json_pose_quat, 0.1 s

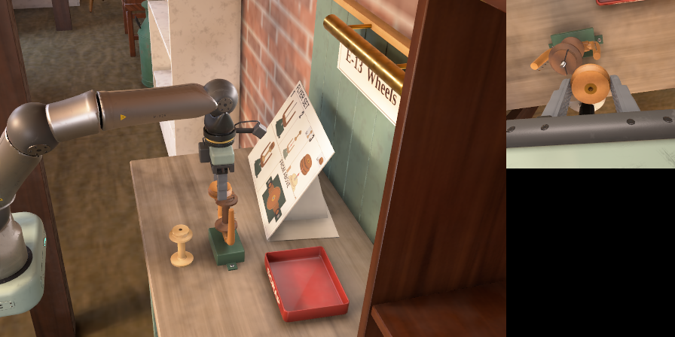R 575 -152 223, 0 0 -100, -7 -100 0, 52. Camera 349 -1200 957, 23 81 -54, 97 -26 3
{"arm": {"position": [0.575, -0.152, 0.223], "rotation": [0.000, -0.999, 0.037, -0.002], "gripper": 0.052}}

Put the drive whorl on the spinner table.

{"arm": {"position": [0.553, -0.190, 0.214], "rotation": [-0.002, -0.994, 0.111, 0.002], "gripper": 0.040}}
